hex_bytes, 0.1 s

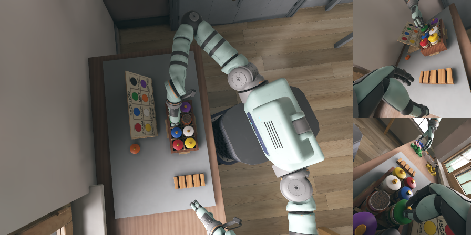R -9 973 133, -3 100 1, -8 1 -100, 6, tips 13 31 105, 18 50 105, 4 50 105. L 103 940 -251, 0 100 0, 79 0 -61, 59, tips 13 -3 105, 18 -75 105, 3 -75 105. Base. Camera 1105, 0 99 14, 100 0 0

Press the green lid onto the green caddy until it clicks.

801803834800800800FFF800800800800800800800800800800800800800800800435800800800800800800800800800800800800
